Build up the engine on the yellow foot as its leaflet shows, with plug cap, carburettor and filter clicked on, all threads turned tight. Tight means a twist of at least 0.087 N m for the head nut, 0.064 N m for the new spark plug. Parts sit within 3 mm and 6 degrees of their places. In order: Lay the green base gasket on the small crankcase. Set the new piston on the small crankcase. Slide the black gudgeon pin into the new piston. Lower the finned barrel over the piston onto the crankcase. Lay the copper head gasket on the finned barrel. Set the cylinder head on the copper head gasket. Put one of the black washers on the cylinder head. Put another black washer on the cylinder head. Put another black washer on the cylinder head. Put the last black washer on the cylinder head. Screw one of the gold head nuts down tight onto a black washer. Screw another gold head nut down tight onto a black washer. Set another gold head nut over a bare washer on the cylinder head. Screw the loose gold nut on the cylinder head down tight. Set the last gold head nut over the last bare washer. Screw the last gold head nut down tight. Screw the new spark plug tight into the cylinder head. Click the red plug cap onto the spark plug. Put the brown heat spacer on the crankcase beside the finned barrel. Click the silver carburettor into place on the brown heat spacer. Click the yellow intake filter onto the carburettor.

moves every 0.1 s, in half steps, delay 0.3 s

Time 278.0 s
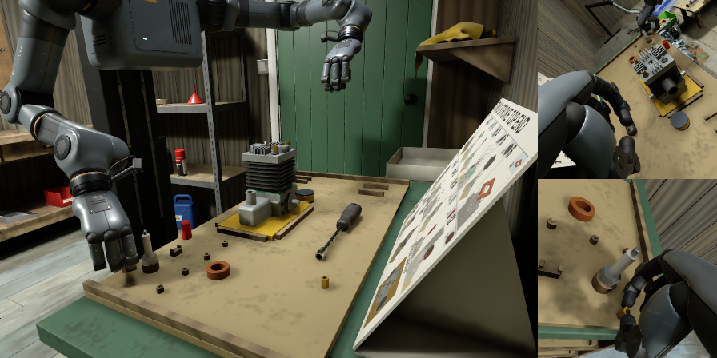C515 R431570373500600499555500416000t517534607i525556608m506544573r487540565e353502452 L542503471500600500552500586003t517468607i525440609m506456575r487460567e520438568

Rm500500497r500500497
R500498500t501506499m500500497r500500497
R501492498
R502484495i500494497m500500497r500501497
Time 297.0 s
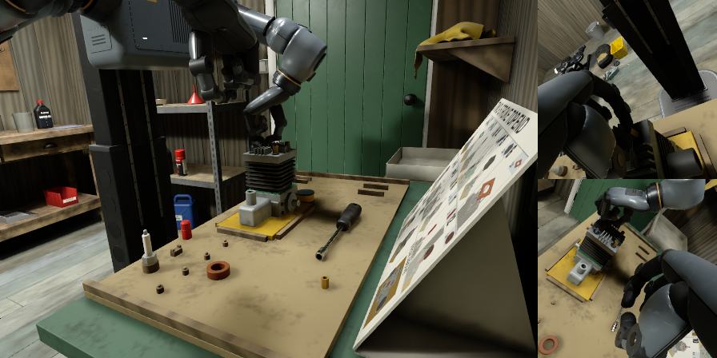C515 R481503366500600500551500586000t518536607i525557609m506544575r487540567e392469378 L493530442500600499595500468000t515465608i525442609m506455563r486457556e520465519

L505498502498384499500t501501500
L504498500497386501500
L503498499497390501500
L501498503497394501500e463546571
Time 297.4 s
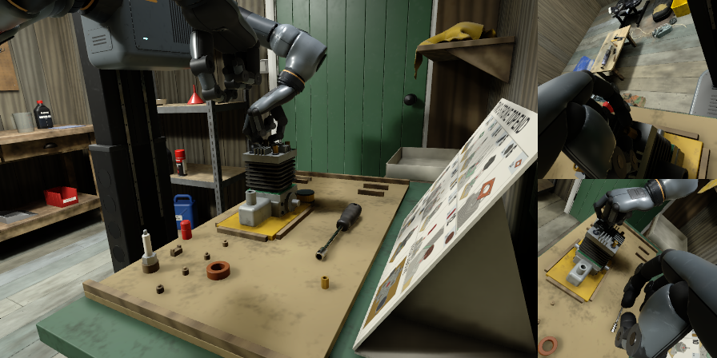C515 R482503367500600500551500586000t518536607i525557609m506544575r487540567e393469378 L495530443501600501593499537001t515465607i525440609m506455563r486457556e522466535

L498500504497394501500
L498500504496388498500
L501498503496382498500
L501498503496380498500t501500500i500499501m500501503r500501502
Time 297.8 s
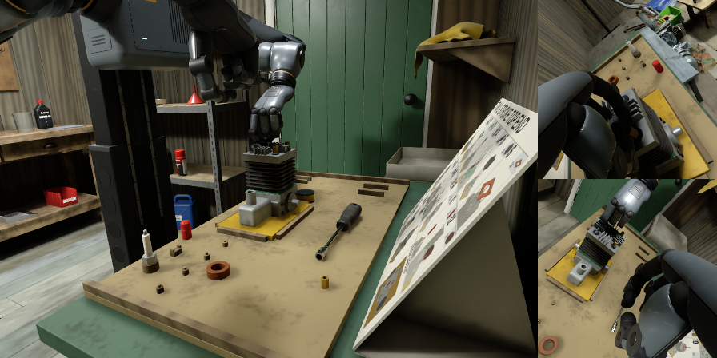C515 R481503367500600500551500586000t518536607i525557609m506544575r487540567e392469378 L495530443500600502529498596002t516466607i525441608m506455563r486457556e515475554

L499500502499380497500t501495500m500501512r500502510
L499500502499378497500
L499500502499376497500t501500500r500501507e416566411
L499500502501378498500t502499498i500502499m500500501r500500502
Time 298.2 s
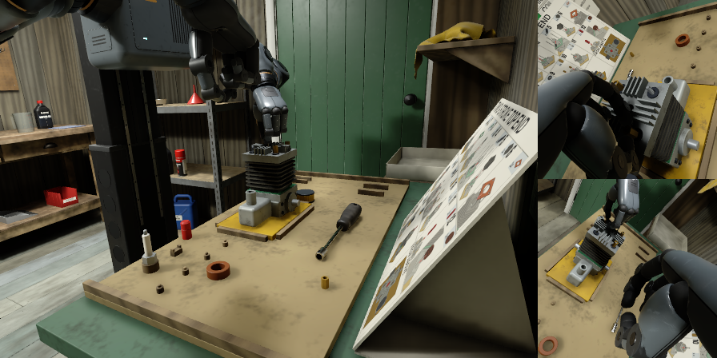C515 R481503367500600500551500586000t518536607i525557609m506544575r487540567e392469378 L495530444499600500447499585001t517466607i525441609m506456565r487458558e497495552

L498500499501440498500t502495497i500505498m500500497r500500497
L502500496499536497500t502492496i500505498r500500497e529486529
L506500496499598497500t501493497m500500497r500500497
L507498499500618500500m500500497r500500497e584438589
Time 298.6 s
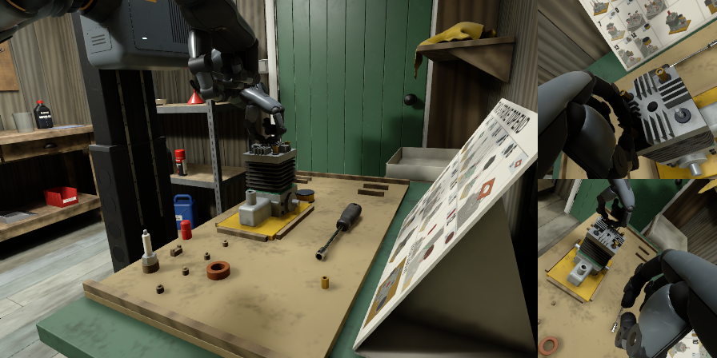C515 R481503367500600500551500586000t518536607i525557609m506544575r487540567e392469378 L495530445499600500401499517000t517465607i525442608m506456575r487460566e482506536

L505498498499620502500i500505498m500500497
L502500495499620502500m500500497r500500497e584412561
L501500494497618501500m500500497r500500497
L500498496497616503500
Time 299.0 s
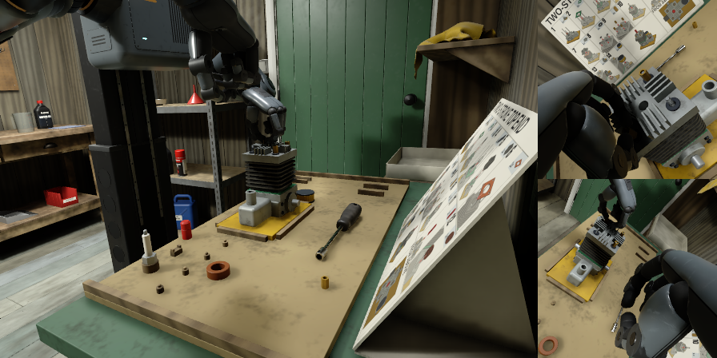C515 R481503367500600500551500586000t518536607i525557609m506544575r487540567e392469378 L495530444500600501435500576000t517464607i525442608m506456570r487460562e498494552

L500498496498612504500m500500497r500499498
L500500496499604502500
L500500496499600502500e545436441
L497498497501602503500m500499498r500499499
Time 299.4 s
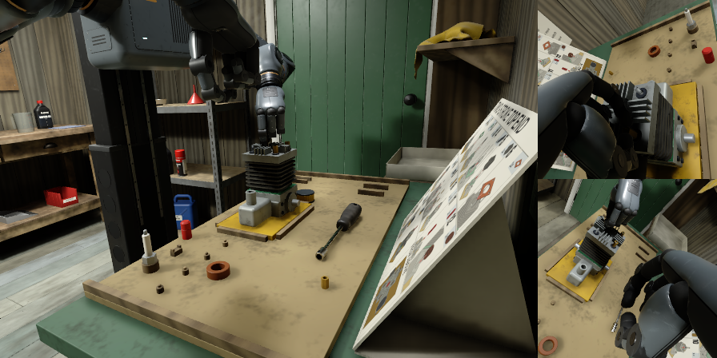C515 R481503367500600500551500586000t518536607i525557609m506544575r487540567e392469378 L495530443501600500506500600000t517464607i525443608m506456567r487460559e512479556

L496498498501606503500
L496498498501612503500
L495498498500618500500t501495498
L494498499500620500500t501498499i500502499
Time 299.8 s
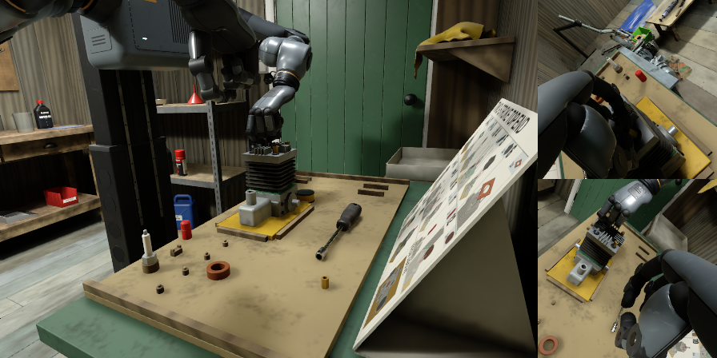C515 R481503367500600500551500586000t518536607i525557609m506544575r487540567e392469378 L495530443501600500580499560000t517464607i525443608m506456564r487458557e523464539

L496498500500610500500t500501500i500499500
L497498501502532501500t500502500e494494469
L500496500502440501500i500499500
L505498502500390500500
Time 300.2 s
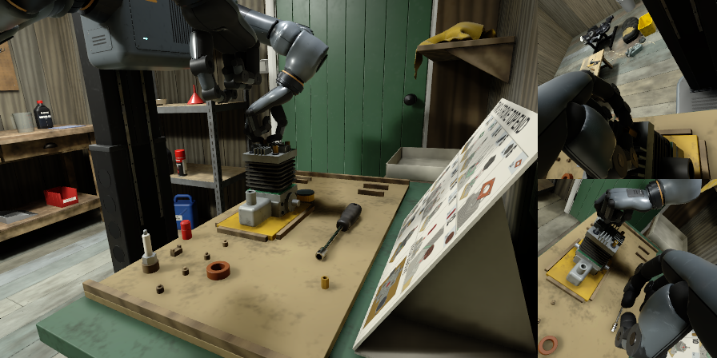C515 R481503366500600500551500586000t518536607i525557609m506544575r487540567e392469378 L494530442500600499598500479000t516464607i525442608m506455563r487458557e521463518

L507500503498380499500e512502609
L505498502498380499500
L503498499500382500500e488516602
L501498498499388502500e471540592
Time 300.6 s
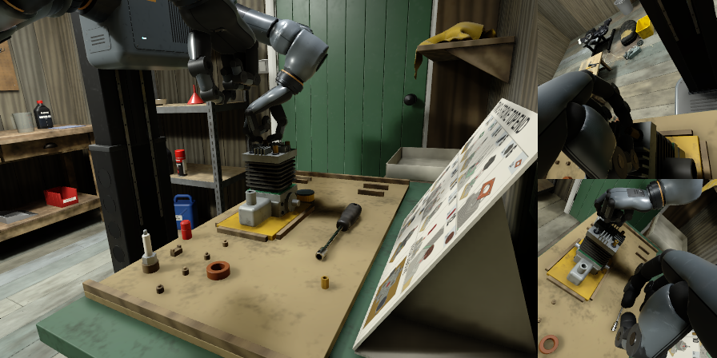C515 R481503366500600500551500586000t518536607i525557609m506544575r487540567e392469378 L494530442501600500600499510001t516466607i525441608m506455563r487458557e522464527

L500498500497394501500i500501499
L501500503496394498500e446572561
L500500504496388498500m500500501r500500501
L498498504496384498500
